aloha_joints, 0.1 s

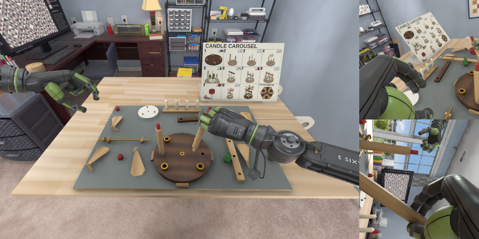R joints 67 65 -80 127 -32 -7 48, 483 -87 169, 88 34 -33, -20 90 39, 15, tips 15 32 124, 24 62 125, 6 61 125, -10 43 56, -22 42 51. L joints 46 53 -7 95 106 -84 -8, 474 268 239, -2 -56 -83, -72 59 -37, 32, tips 15 -23 125, 23 -70 125, 6 -70 125, -10 -40 66, -22 -39 60. Torso joints 426. Base. Head 0 42. Camera 106 1 502, 74 0 -67, 0 -100 0
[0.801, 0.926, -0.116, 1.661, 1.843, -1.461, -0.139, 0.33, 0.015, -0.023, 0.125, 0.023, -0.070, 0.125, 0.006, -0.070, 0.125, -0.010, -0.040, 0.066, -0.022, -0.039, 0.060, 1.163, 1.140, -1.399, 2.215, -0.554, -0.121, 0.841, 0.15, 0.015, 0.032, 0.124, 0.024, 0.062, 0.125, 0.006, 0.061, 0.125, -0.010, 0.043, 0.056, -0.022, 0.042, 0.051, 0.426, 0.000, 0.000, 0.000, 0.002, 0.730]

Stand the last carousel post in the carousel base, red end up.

[0.801, 0.926, -0.117, 1.660, 1.843, -1.461, -0.139, 0.34, 0.015, -0.023, 0.125, 0.023, -0.071, 0.125, 0.006, -0.070, 0.125, -0.010, -0.040, 0.066, -0.022, -0.039, 0.060, 0.944, 1.139, -1.138, 2.193, -0.676, 0.066, 0.808, 0.00, 0.016, 0.043, 0.121, 0.023, 0.058, 0.124, 0.006, 0.054, 0.122, -0.010, 0.042, 0.056, -0.021, 0.041, 0.052, 0.426, 0.000, 0.000, 0.000, 0.002, 0.730]
